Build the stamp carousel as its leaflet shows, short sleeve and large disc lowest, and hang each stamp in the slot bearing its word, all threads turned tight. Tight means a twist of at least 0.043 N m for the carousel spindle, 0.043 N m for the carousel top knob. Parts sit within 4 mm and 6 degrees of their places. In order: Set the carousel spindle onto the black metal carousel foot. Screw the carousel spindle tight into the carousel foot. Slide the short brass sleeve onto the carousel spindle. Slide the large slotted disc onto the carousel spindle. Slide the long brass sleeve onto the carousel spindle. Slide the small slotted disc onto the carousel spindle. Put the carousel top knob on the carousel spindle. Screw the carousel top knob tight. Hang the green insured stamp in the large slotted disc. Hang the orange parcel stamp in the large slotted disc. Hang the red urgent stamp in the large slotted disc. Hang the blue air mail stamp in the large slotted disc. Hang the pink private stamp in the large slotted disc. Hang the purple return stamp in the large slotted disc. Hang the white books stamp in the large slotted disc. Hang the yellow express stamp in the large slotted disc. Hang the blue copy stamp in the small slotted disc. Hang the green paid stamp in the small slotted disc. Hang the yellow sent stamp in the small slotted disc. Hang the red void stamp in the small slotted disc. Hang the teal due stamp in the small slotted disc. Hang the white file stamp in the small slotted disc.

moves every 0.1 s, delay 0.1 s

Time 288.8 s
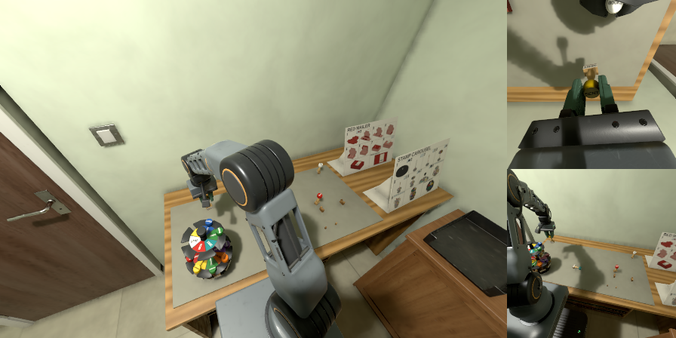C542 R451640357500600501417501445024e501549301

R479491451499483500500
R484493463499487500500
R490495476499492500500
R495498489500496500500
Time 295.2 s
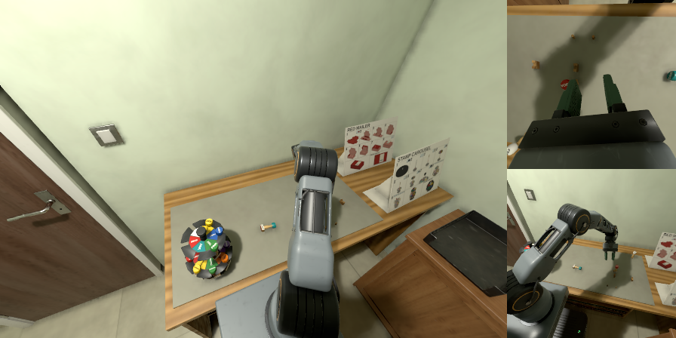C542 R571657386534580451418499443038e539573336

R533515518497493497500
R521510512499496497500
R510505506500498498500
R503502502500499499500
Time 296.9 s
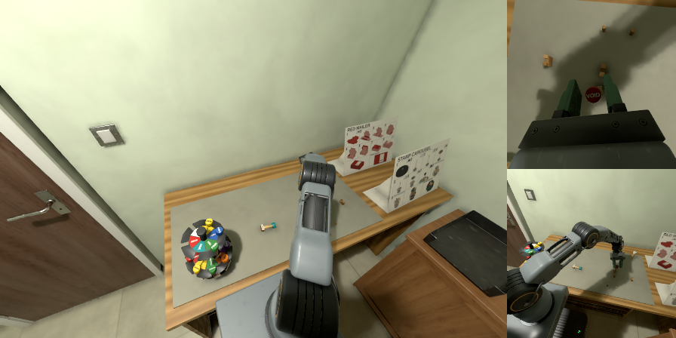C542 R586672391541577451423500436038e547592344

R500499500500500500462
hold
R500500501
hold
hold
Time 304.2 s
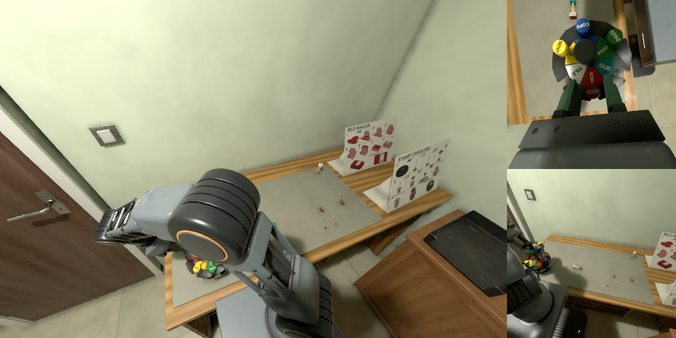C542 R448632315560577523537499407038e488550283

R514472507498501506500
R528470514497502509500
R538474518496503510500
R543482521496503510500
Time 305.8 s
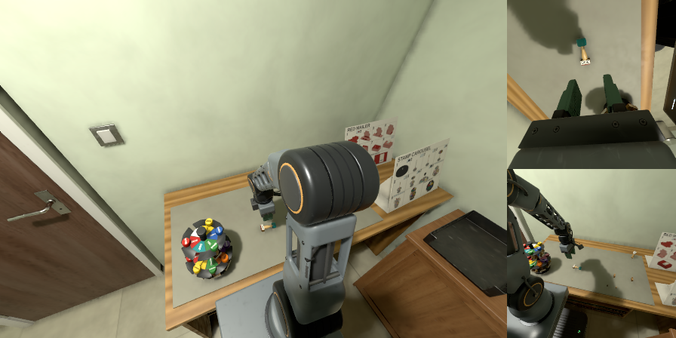C542 R514651351511599502524500403038e522541290

R529524519498502508500
R519516512499501505500
R509508506500500502500
hold
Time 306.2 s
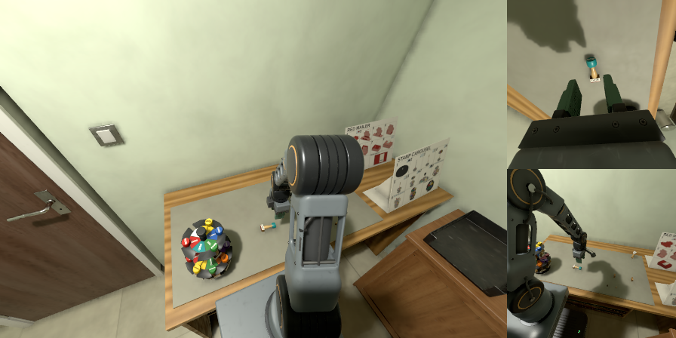C542 R525660359500600500521500402038e527545303

R500501500
hold
hold
hold
R497506499498500507500
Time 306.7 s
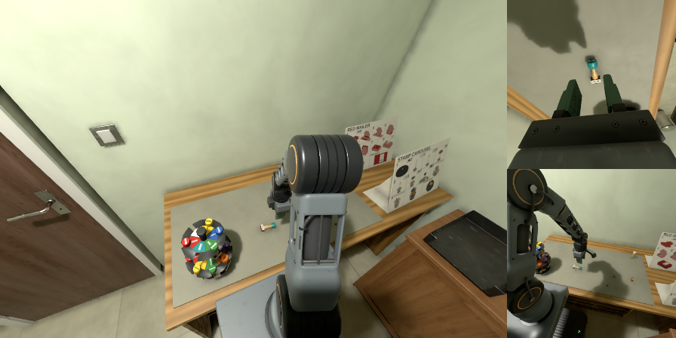C542 R526661359500600500522500402038e527545304

R494513499497500514500
R493520498495500522500
R490524498494499528500
R490525499494499528500
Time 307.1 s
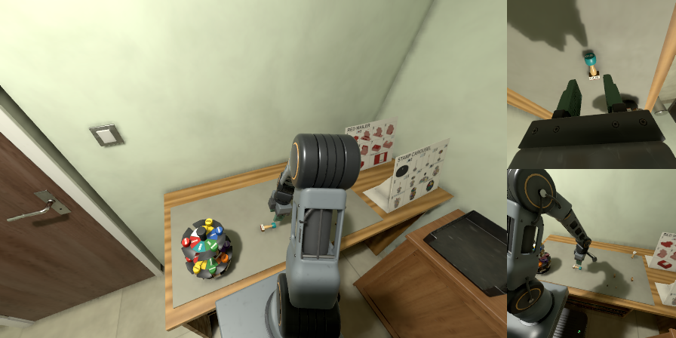C542 R523666358480598495522499402038e530548310

R491524499495499524500
R495522499497500516500
R498520499499500507500
R499519500
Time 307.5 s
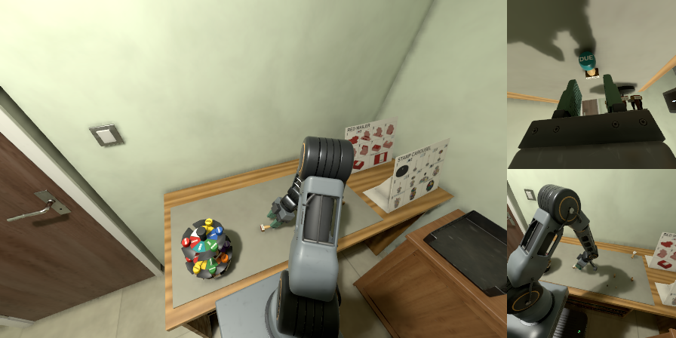C542 R520677357448585487523499403038e538559324

R500519500
R500515500
R500510500500500500462
R500505500
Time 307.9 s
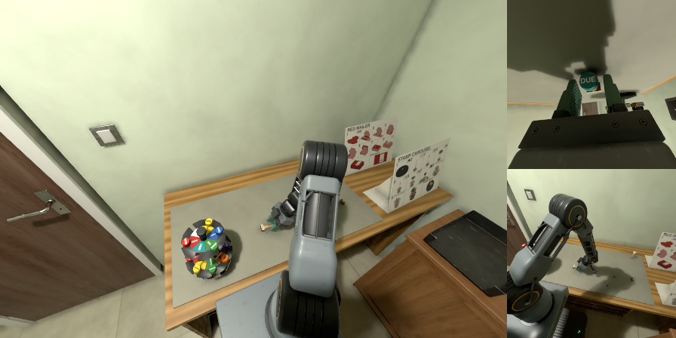C542 R519685357447584487523500403038e539565330

hold
hold
hold
hold
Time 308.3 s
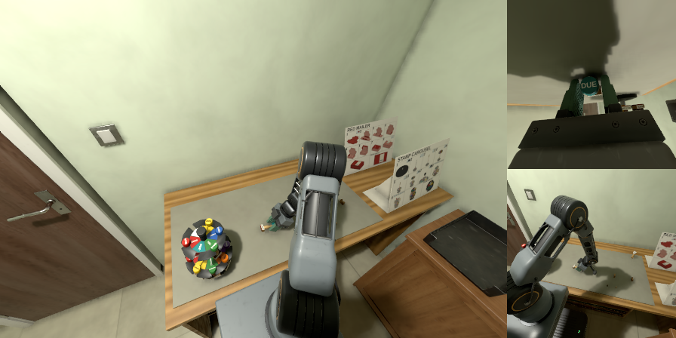C542 R520686357447584487523499403027e540566330

hold
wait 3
R500497500
R500491501501500499500
R500481506502500494500
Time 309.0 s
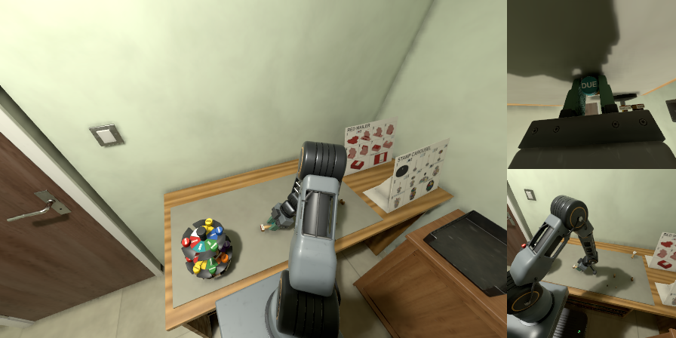C542 R520685357447584487523500403024e540566330

R500471512503499489500
R499463521504498481500
R500459527506498474500
R501463527507499470500
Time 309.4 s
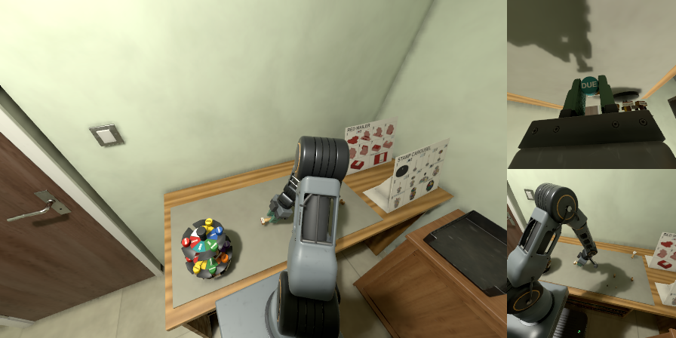C542 R520674363462592490524500403024e533556321

R502471522508499469500
R503482514509498468500
R504491506509498468500
R505497502509499468500
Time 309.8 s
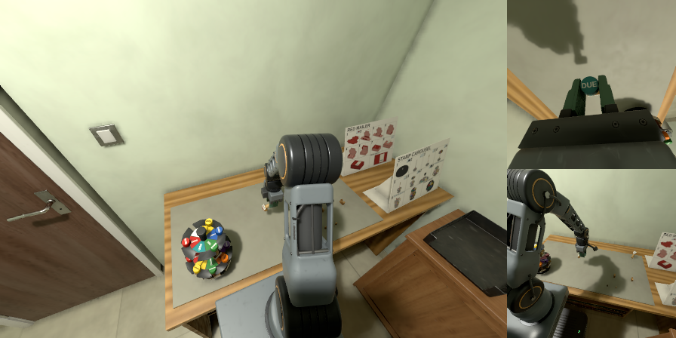C542 R520661372509600502527500404024e523550312

R505501499509500468500
R502506493509501468500
R499513488509502469500
R497520485508503474500
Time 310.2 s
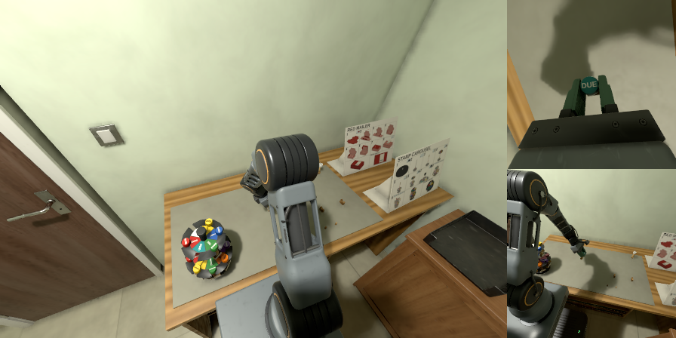C542 R522661371554583515528499404024e513552314

R496524485506504481500
R497524490503503489500
R499521496501501495500
R500515498
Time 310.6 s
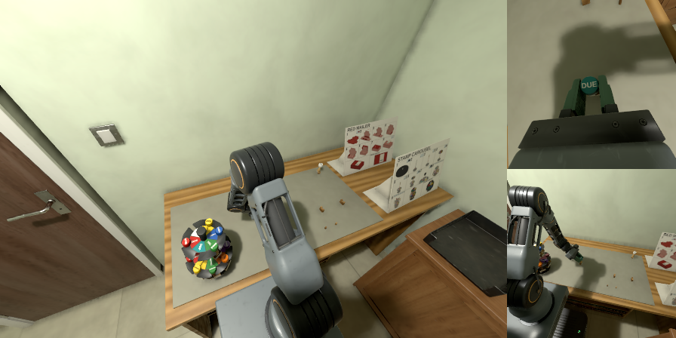C542 R521670366577561519524500403024e501563323

R500510499
hold
hold
R500500500
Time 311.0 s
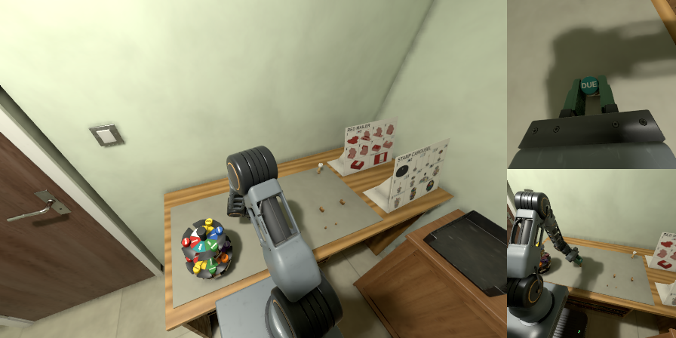C542 R520675365577560519524500403024e499567325

hold
hold
R501502500
R501504500499500501500
R500505501
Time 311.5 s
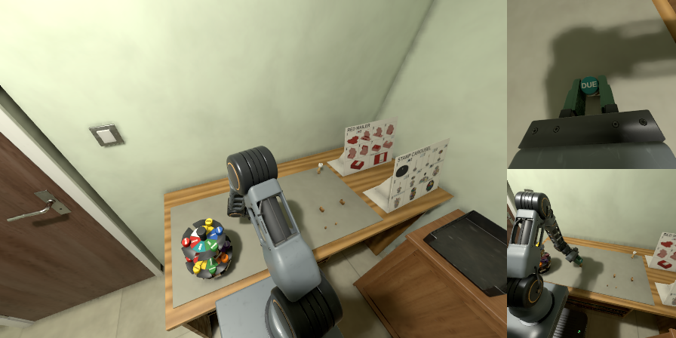C542 R521676365577560519524500403024e499567326

R500505500
R500500500
hold
hold
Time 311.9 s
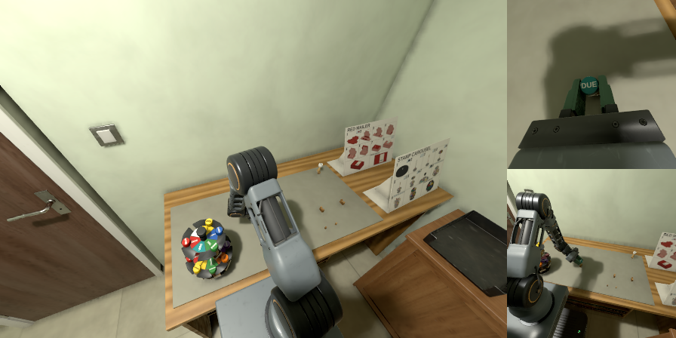C542 R521676365577561519524500403024e499568326

hold
hold
hold
R500500500500500500520
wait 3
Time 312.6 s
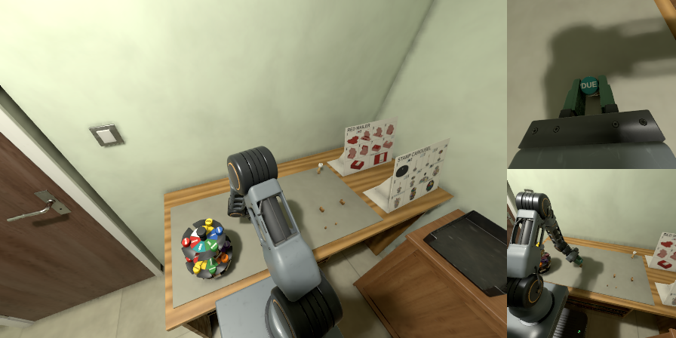C542 R521676365577561519524500403028e499568326

hold
hold
hold
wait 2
R498498499
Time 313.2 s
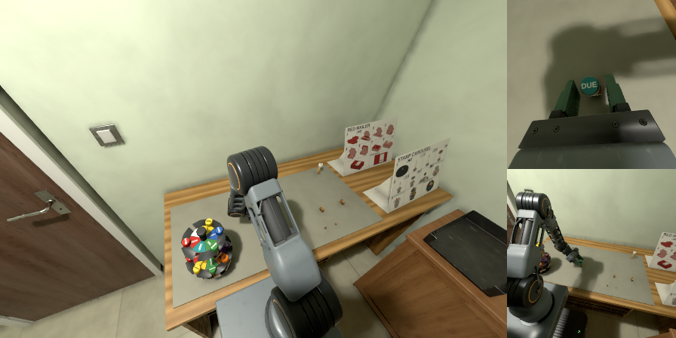C542 R521676365577561519524500403044e499568326

R495495499
R490492498
R487489497500501501494
R490486497500503503500
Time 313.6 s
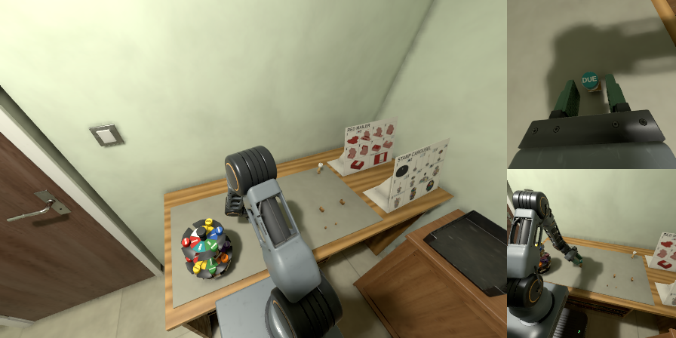C542 R517674365577561519524500403044e498566324

R496484499499507505500
R506482501498512509500
R514480503499515513500
R515484504499513512500
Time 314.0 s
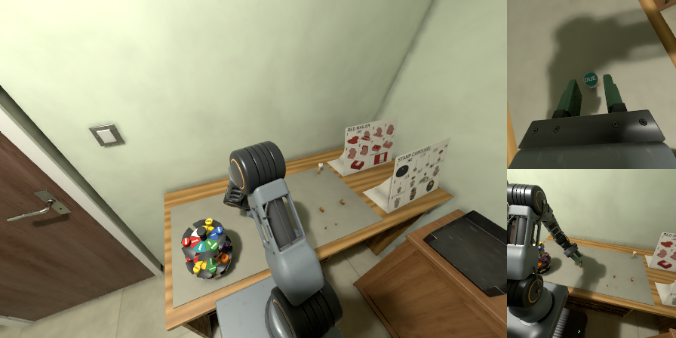C542 R518666364571570507510500401038e502561320

R511489503499510508500
R505495502
hold
R500500499500500500500
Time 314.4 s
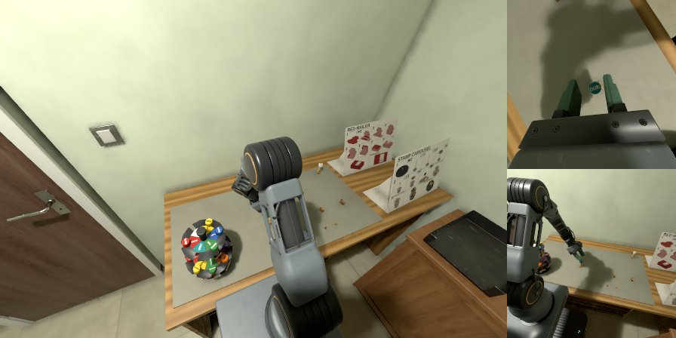C542 R521662366564577499498500400038e509556318

hold
R500501500
R502506500
R504512500501501500500
R504518499
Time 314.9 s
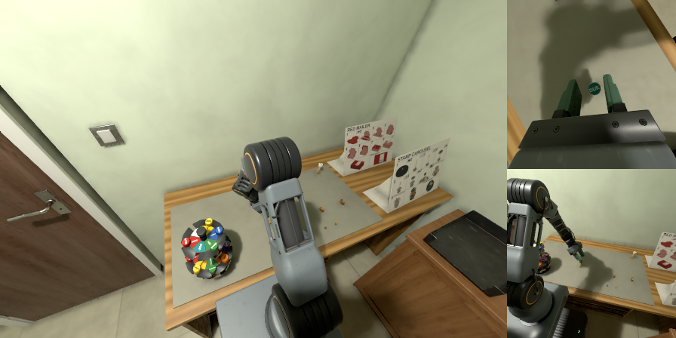C542 R522664365564577499498500400038e509557319

R503520499
R502516499
R502510500
hold
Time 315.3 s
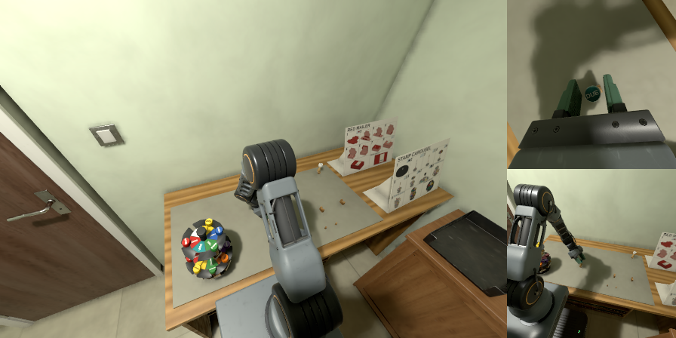C542 R523671365564577499497500400038e508561323

R500501500
R500500500500500500462
hold
R500500500
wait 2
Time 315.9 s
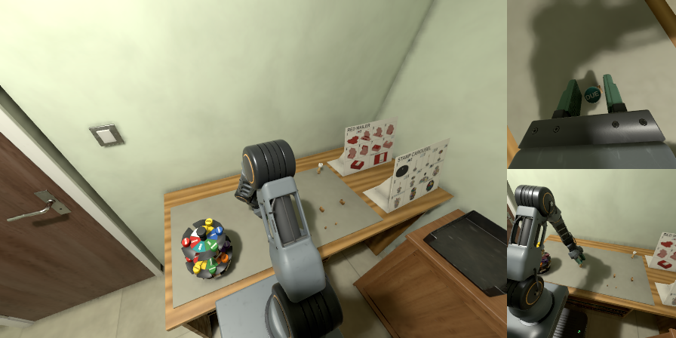C542 R523672365564577499497501400036e508561324

hold
hold
hold
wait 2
R499496500499500500500
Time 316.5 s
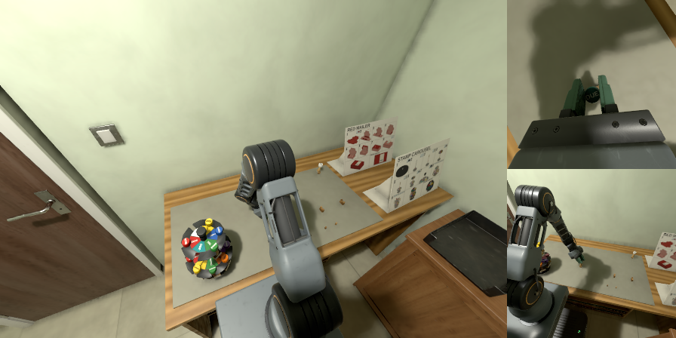C542 R523672365564577499497501400024e508561324

R498490498
R494482492500497500500
R489475483500494501500
R482469472500490501500
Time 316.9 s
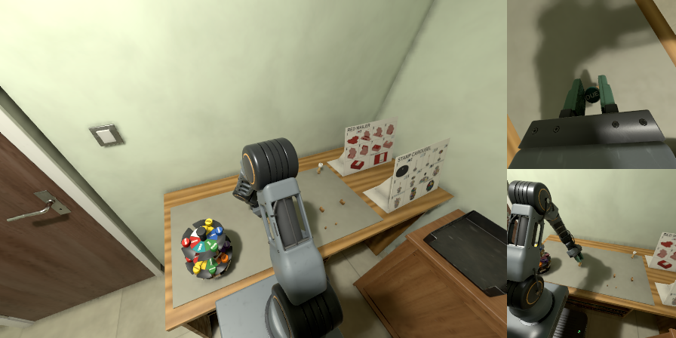C542 R521666362564577500501500400024e508558320

R476467463499487501500
R474466458499485502500
R473466457499485502500
R473466457499485502500
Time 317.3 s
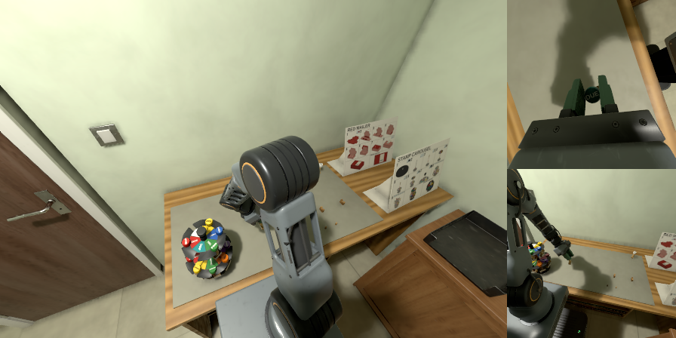C542 R511651346561578513521500402024e510546300

R472467457499485502500
R473470455499485502500
R473473453498484501500
R473480450498484501500
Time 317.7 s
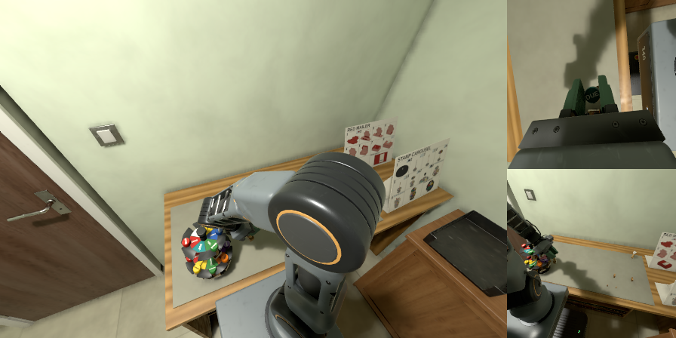C542 R499637327554580526544500410024e520539279

R473486448499484501500
R473491447499484500500
R472495449499484499500
R464498463500482499500
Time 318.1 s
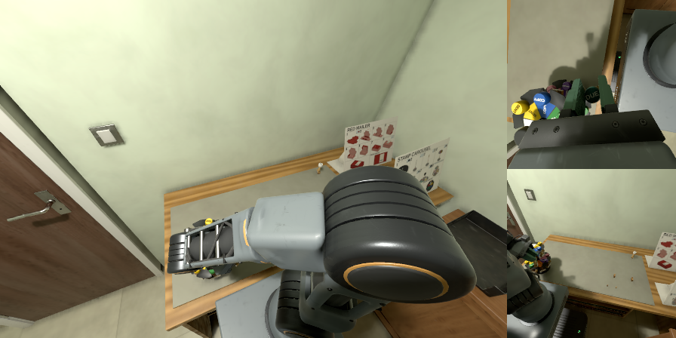C542 R487631304545580539565500424024e529538271

R456500479501480499500
R448503495502479498500
R446505507503479498500
R456505510502483499500
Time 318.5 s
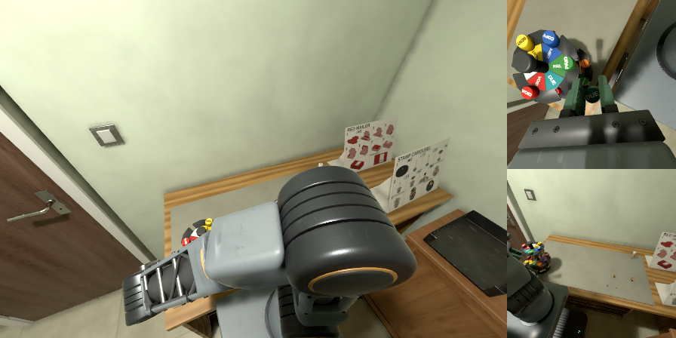C542 R468632297534578553585499447024e519539272

R471503507501489500500
R486501504501494500500
R495501502
hold
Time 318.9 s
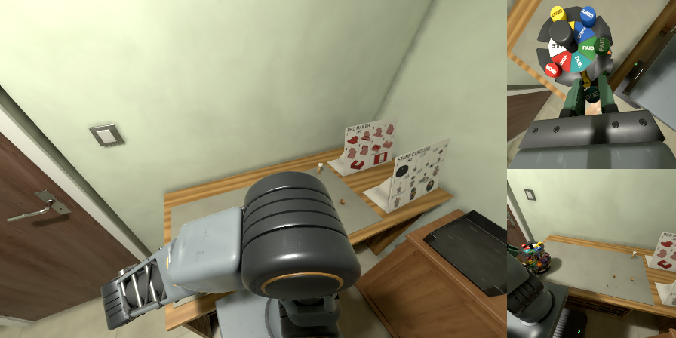C542 R457633299527577559591499460024e510540271

hold
R500500505500500501500
R501500511
R502499516
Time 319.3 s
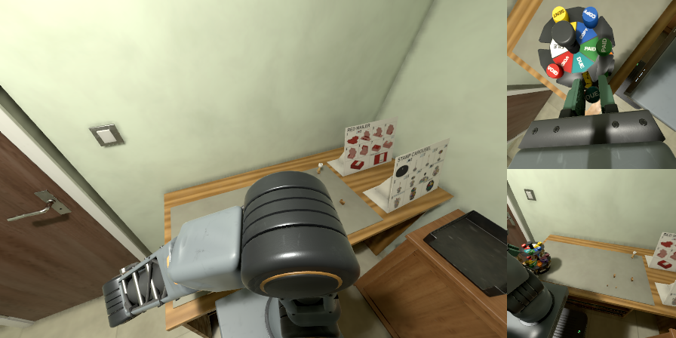C542 R457633301526577559592500460024e509540272

R502500517
R502501516
R503502513501500500500
R502503507
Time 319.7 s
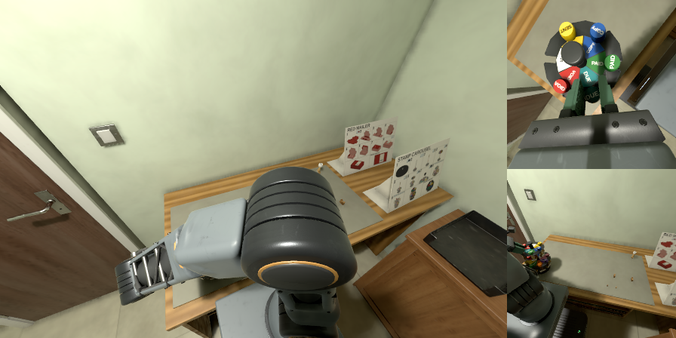C542 R458633308526577559591500460024e510540273

R500504503500500500514
R500503501
R500501500
hold
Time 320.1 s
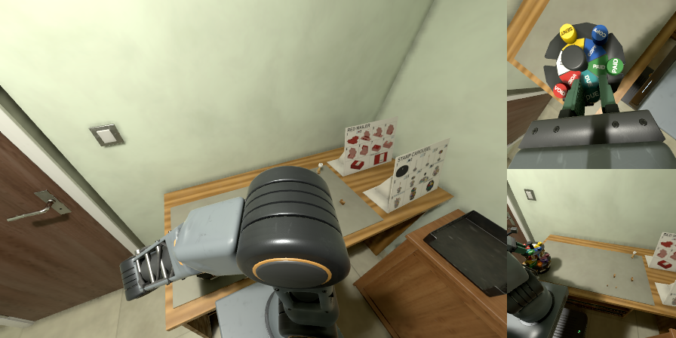C542 R458635309526577559591500460030e509540274

hold
hold
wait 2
R499497497
R498492495500501500500
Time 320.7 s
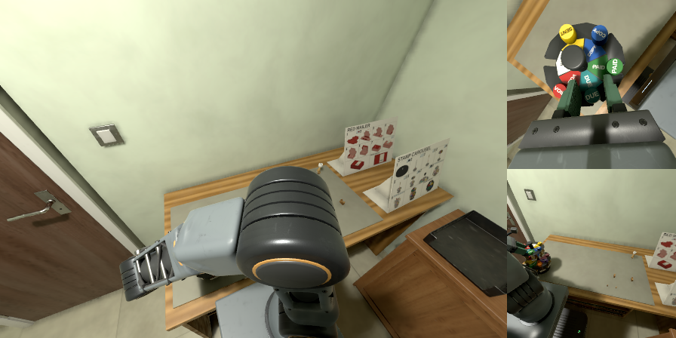C542 R458635309526577559591500460038e509540274

R499486493500503500500
R501481492500507500500
R508476497500515500500
R515473503500524500500
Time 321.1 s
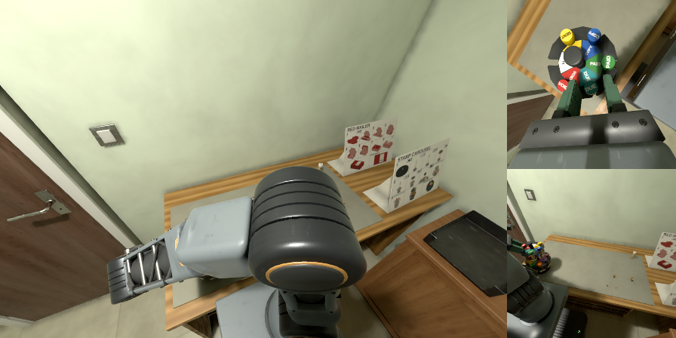C542 R458628306531577556588500452038e511540273

R521471508500530500500
R523471510500532500500
R524470510500533500500
R524470510500534499500
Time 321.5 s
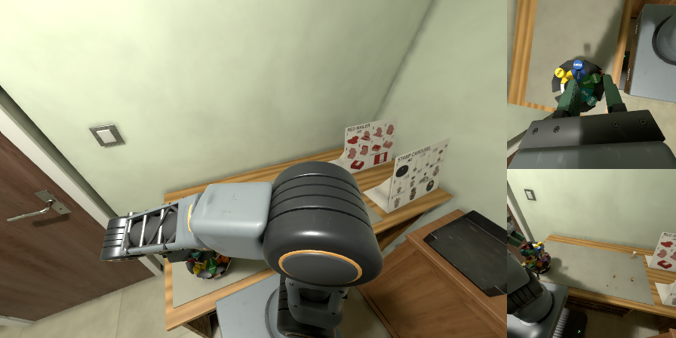C542 R467615309552577537558501418038e516539274

R523470510500534499500
R522472510500533499500
R523477511500533499500
R525485514500533499500
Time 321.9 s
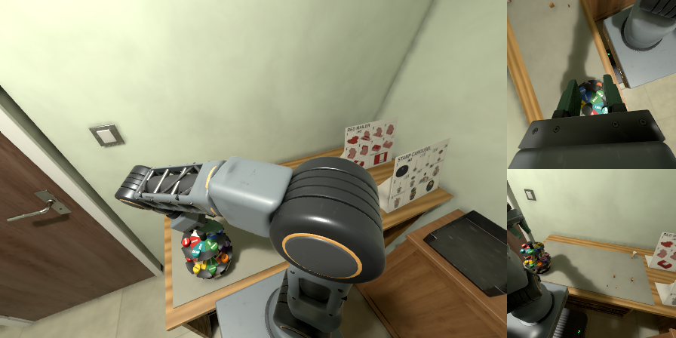C542 R477602314564577506509500400038e519539276

R527495518500533498500
R528504522499533497500
R528510524499533497500
R528512525499533497500
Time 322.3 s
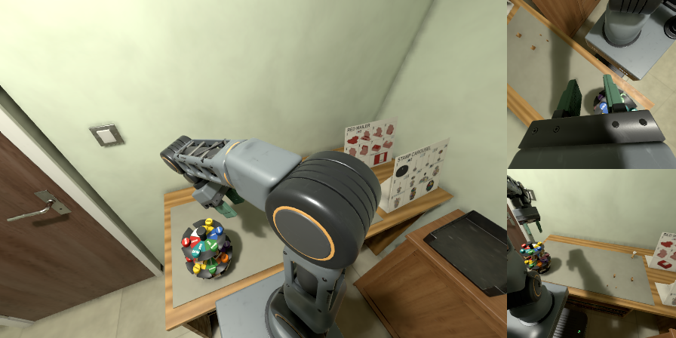C542 R489601322561575472459500409038e519539279

R528512525499533498500
R527512525499533498500
R527512525498532498500
R526512526498532499500
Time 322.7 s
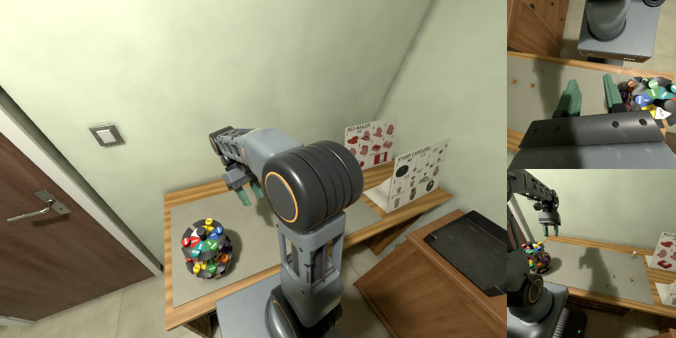C542 R501606333541572444419500441038e518541289

R526512527498533499500
R526512527498533499500
R526512527498532499500
R526511527498532500500
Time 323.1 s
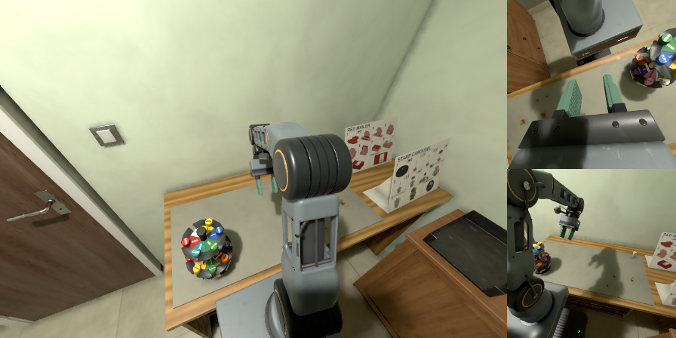C542 R513611345508569428401500489038e521545302

R525511528498533500500
R525512529497533500500
R526513530498533501500
R526512531498533502500
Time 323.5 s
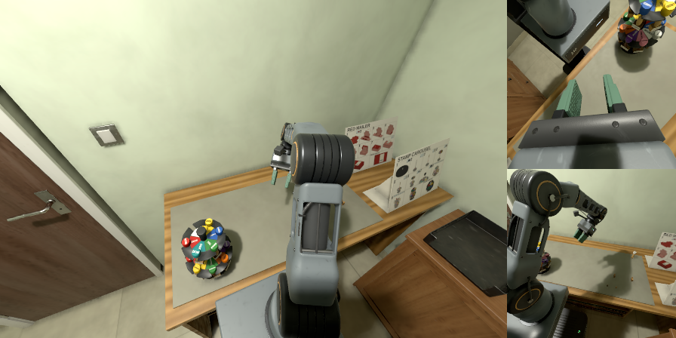C542 R524616358471566430408501538038e530550314

R526511531498533502500
R525512531499533501500
R525512532499533502500
R526512532499533502500
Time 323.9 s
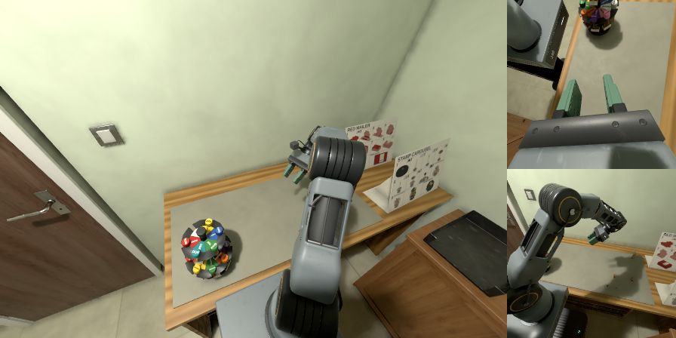C542 R536622372439563452439501579038e542557321

R527512533499533502500
R527511534500533502500
R528510536501533502500
R529510537501534503500
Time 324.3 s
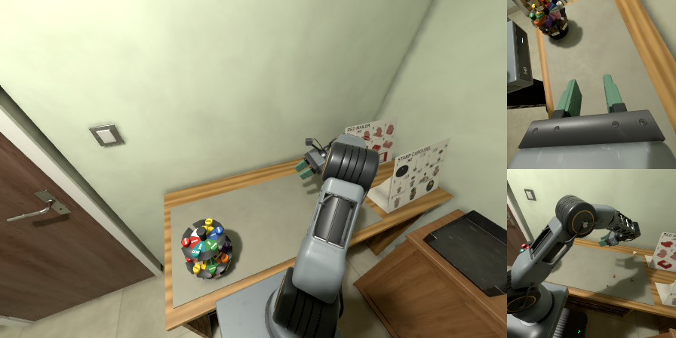C542 R548627387421560487485501599038e552563323

R529508540501534503500
R529506543501533502500
R530505544501533502500
R531505544502534502500
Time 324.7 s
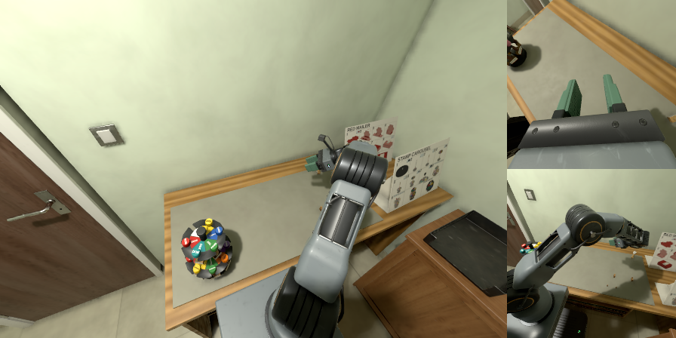C542 R562630405422556529535501594038e560568324

R532504544503534502500
R532504544503534501500
R532505544502534501500
R533504543502534501500
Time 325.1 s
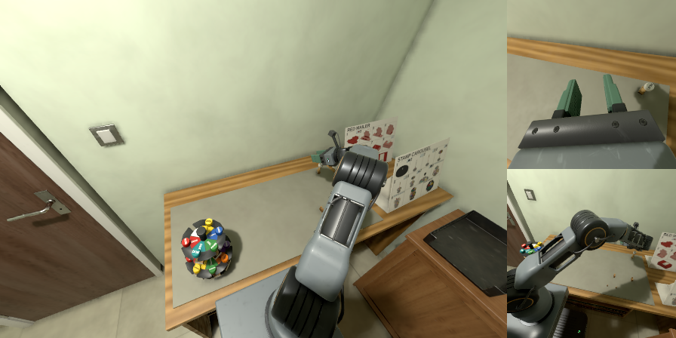C542 R577633425445553565577501564038e563572326

R533504542503534501500
R533504542503533500500
R532504540503532499500
R529503536503530499500
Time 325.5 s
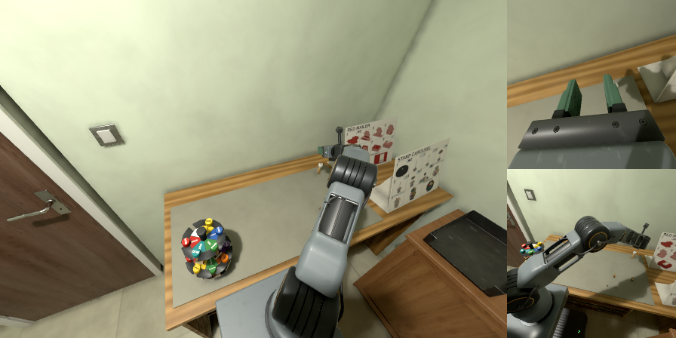C542 R593635443483550585598502519038e562578330

R521502527503523499500
R512500518502515499500
R505499510501507499500
hold
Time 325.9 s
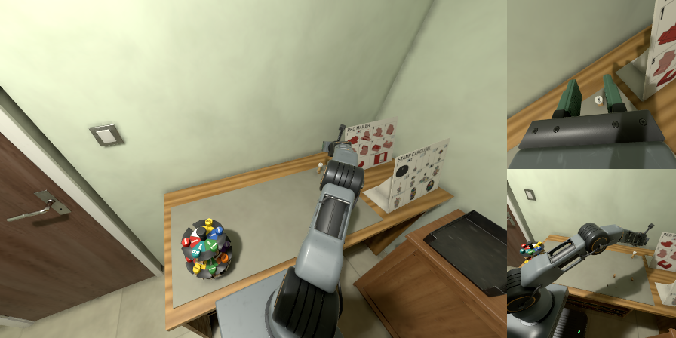C542 R602636453510547588599501488038e561586336

hold
hold
hold
hold
R499500500
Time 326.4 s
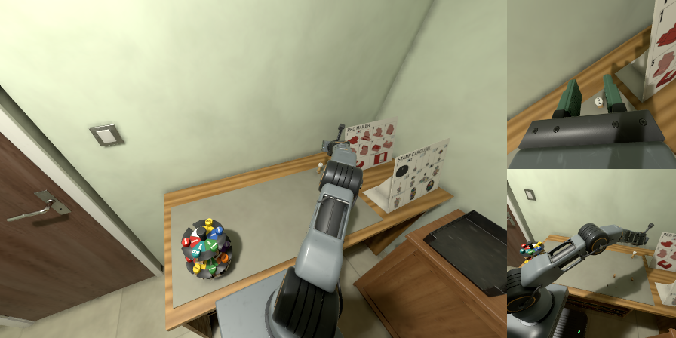C542 R601636453510547588599501488038e560587337

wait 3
R500502500
R500508500e499508500
R500516500e499516500
R499522500e499521500
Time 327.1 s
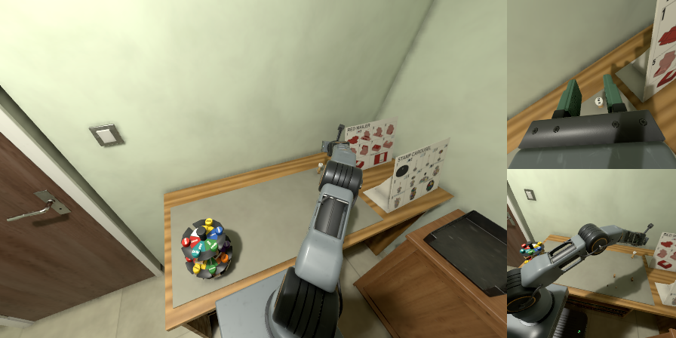C542 R601636453510547588599501488038e560587337

R499525500e500523501
R500526500e500524501
R500523500e500522501
R500521500e500521500
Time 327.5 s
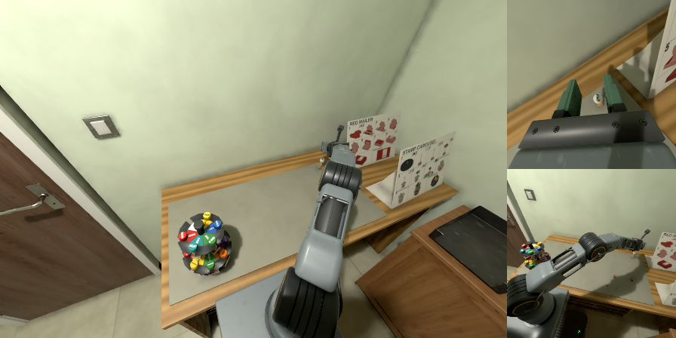C542 R601638453510547588599500488038e560588337

R500520500e500520500
R500519500e500519500
R500517500e500518500
R500513500e499516499
